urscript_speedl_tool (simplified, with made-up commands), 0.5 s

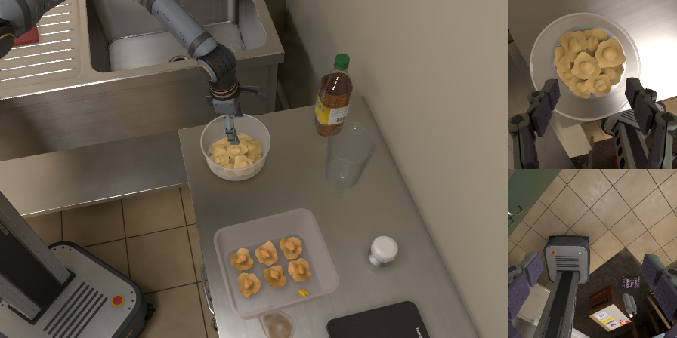R -229 870 17, 0 100 0, -52 0 -85, 106. L -35 976 756, 16 99 3, -10 4 -99, 76. Camera 1141, 1 84 54, 100 -1 0

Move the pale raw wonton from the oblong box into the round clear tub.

halt
